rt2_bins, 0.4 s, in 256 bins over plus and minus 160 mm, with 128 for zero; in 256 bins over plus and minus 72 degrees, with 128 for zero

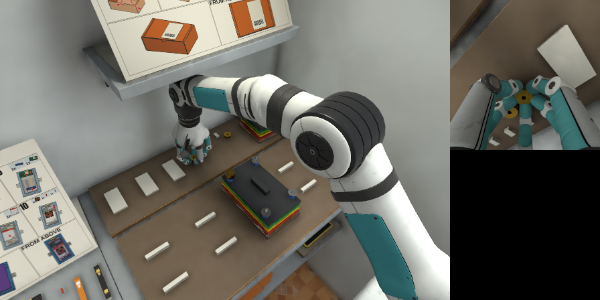R 721 39 33, 5 0 -100, 99 -9 5, 18, tips 0 -19 146, 16 -6 146, 9 13 146, -9 14 147, -18 -6 147. Base. Camera 186 309 648, 57 -42 -70, -60 -80 -1

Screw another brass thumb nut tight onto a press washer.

0 111 122 145 130 114 138 249 128 128 128 128 128 128 128 129 129 128 128 128 128 128 128 128 128 128
